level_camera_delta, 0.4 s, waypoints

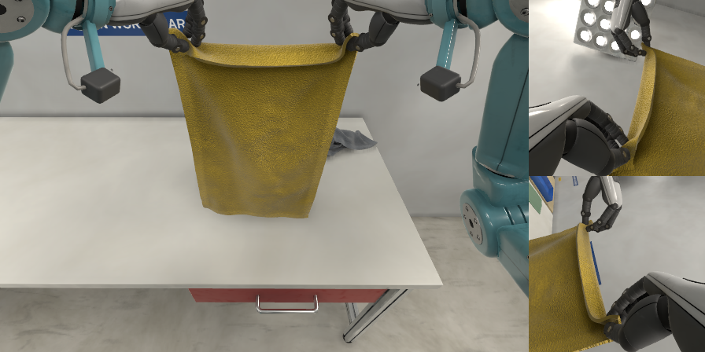R 121 123 390, 0 74 67, -70 -47 53, 1, tips 16 41 122, 21 57 124, 5 57 124. L -111 123 389, 0 74 67, -71 48 -52, 2, tips 15 -40 123, 22 -56 125, 4 -57 125. Base. Head 0 46. Camera 1446, 0 72 70, 100 0 0

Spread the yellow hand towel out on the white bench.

R500500500500500500499t501508497i500493497m499499500 L500499500500500500498t502489496i499510496m500503499 B500626501
